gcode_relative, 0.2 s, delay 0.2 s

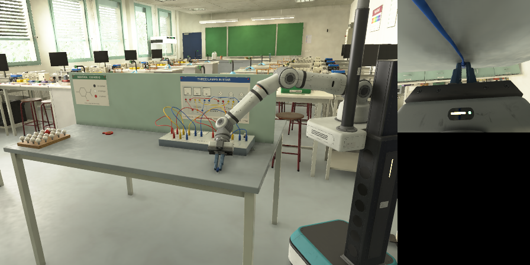R -46 775 15, -67 36 -65, -48 -88 0, 11. Base. Camera -1138 1125 525, 93 -23 -29, -24 -97 -3

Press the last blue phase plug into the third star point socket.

G91 G1 X10.6 Y-4.8 Z29.6 A-6.8 B-7.1 C-1.6 S0.0
